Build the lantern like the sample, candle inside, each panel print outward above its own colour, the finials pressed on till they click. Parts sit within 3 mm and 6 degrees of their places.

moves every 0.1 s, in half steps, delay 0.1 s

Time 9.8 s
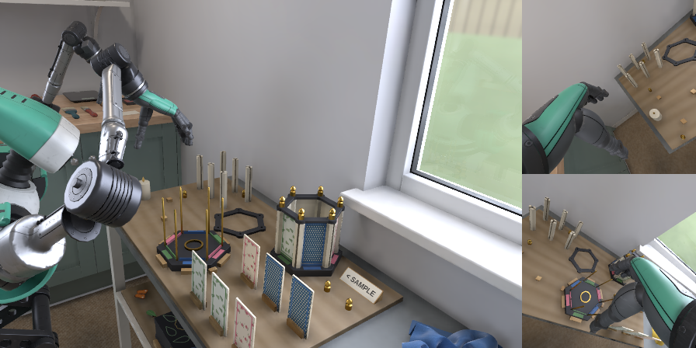C523 R444582486500600500588501548096t515488623i521606624m504606625r487607622l472604602e439578404 L390576572501600500412500452096t515512623i521394624m504394625r487393622l472396602e322594582

hold
R498494499 L498494499
R497482497e503494505 L497482497e497486497
R495470496501500498500e504484507 L495470496501500498500e493472496
R493458496e499470504 L493458496e491460495
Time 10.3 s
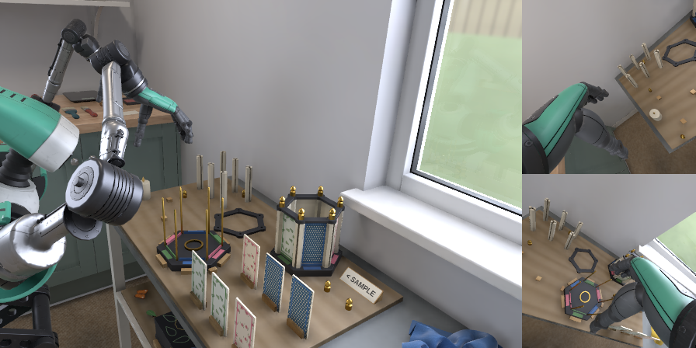C523 R444578486500600500588500548096t515488623i521606624m504606625r487607622l472604602e439576405 L390572572501600500412501452096t515512623i521394624m504394625r487393622l472396602e322591582

R492450498e495462503 L493450496501500498500e497458495
R496446499e493458504 L497446497e506456495
R500450500500500500500e491458502 L500452500e504456495
R500456500e490460497 L500458500e499458496
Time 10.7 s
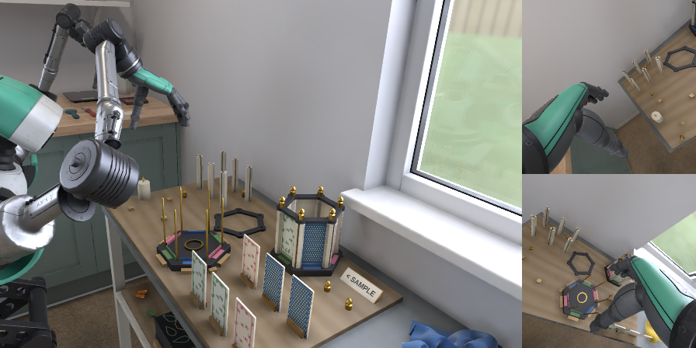C523 R443568485501600500588499548096t515488623i521606624m504606625r487607622l472604602e438570406 L389562571502600500412502452096t515512623i521394624m504394625r487393622l472396602e322584581

R500462500e491462495 L500462500e495462494
R500464500e491462493 L500462500e495462494
R500462500e491460495 L500460500e495462494
R500458500e489458495 L500458500e497458495
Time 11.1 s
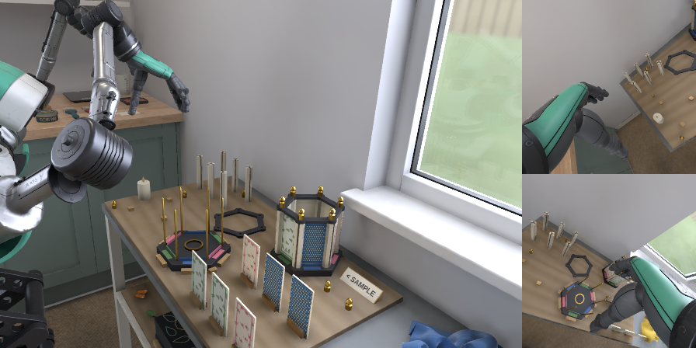C523 R443560485501600500587499549096t515488623i521606624m504606625r487607622l472604602e436561406 L389554571502600500412502452096t515512623i521394624m504394625r487393622l472396602e322575580

R500458500e489458495 L500458500e498460493
R502460501e491460495 L500462500e497462495
R502462501e491460495 L502462501e495460494
R502458501e489456495 L502458501e496456493
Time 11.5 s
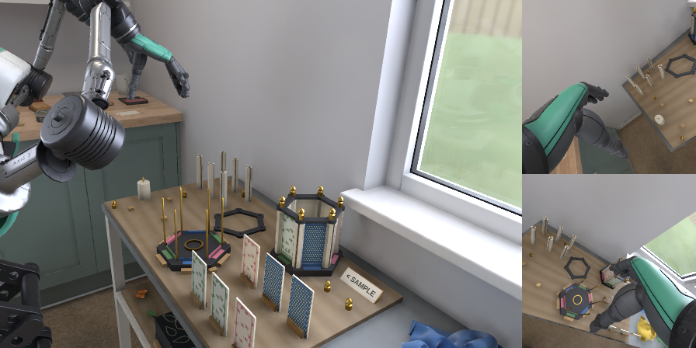C523 R443550486501600500587499549096t515488623i521606624m504606625r487607622l472604602e433550405 L389544571502600500412501452096t515512623i521394624m504394625r487393622l472396602e321564578

R500458500e489456495 L500458500e498458493
R500458500e488456497 L502458499e502460492
R502460501e490458499 L502460501e502462492
R504464501e492462500 L504462501e502464492
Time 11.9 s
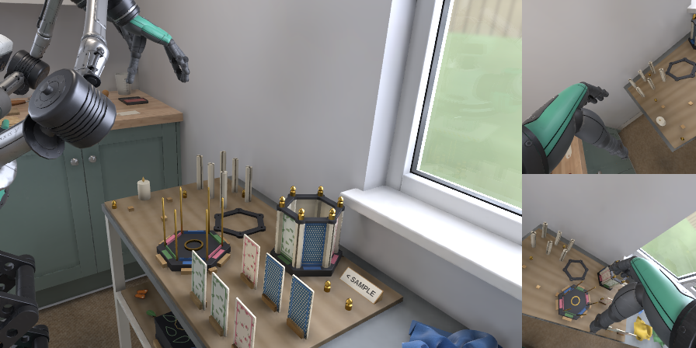C523 R443542486501600500587499548096t515488623i521606624m504606625r487607622l472604602e431543404 L389536571502600500412502452096t515512623i521394624m504394625r487393622l472396602e321557577

R503464503e492462500 L504462501e504464493
R501468502499500502500e492464498 L504468501499500502500e500466494
R502476501e495470496 L501478502e493470496
R504490501 L501490502e496486499
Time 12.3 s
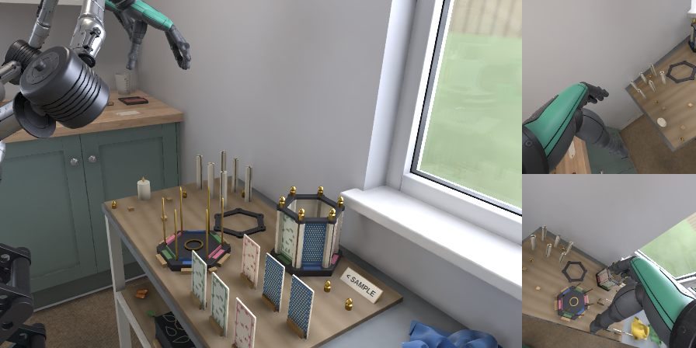C523 R444535486500600499587500548096t515488623i521606624m504606625r487607622l472604602e429533404 L390529572501600500412500452096t515512623i521394624m504394625r487393622l472396602e321548575

L502498501e498494499
hold
hold
hold
